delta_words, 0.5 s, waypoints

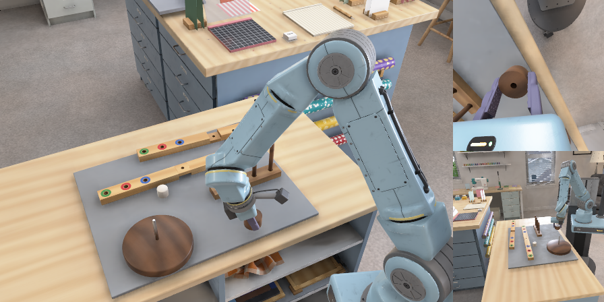R 57 809 656, 34 94 4, 13 0 -99, 42. Base. Camera 882, -1 66 75, 100 1 0

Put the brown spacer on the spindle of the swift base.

R left 162 up 87 near 29 ccw 3 close 10 B500500500
